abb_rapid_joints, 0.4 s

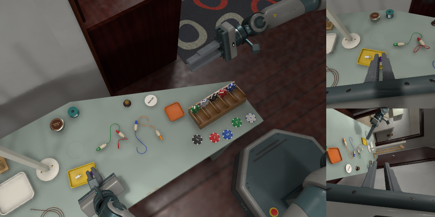R joints 83 1 -92 85 -34 7 -132, 564 376 214, -1 99 -12, 35 11 93, 22. L joints 79 105 -95 83 -64 33 -29, 459 842 63, 70 8 -71, 12 -99 1, 9. Torso joints 607. Camera 218 704 1007, 31 -19 -93, -53 -85 0
T_ROB_R: MoveAbsJ [83.2,1.0,-92.5,84.5,-34.3,7.4,-132.4], vmax, fine, tool0;
T_ROB_R: g_MoveTo 21.8;
T_ROB_L: MoveAbsJ [78.9,105.4,-95.0,83.3,-63.8,32.7,-29.5], vmax, fine, tool0;
T_ROB_L: g_MoveTo 8.8;
Set_torso [606.8];

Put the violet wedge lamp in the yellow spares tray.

T_ROB_R: MoveAbsJ [83.2,1.0,-92.5,84.7,-34.3,7.3,-132.4], vmax, fine, tool0;
T_ROB_L: MoveAbsJ [72.7,102.0,-92.7,82.1,-73.6,26.2,-13.4], vmax, fine, tool0;
T_ROB_L: g_MoveTo 0.0;
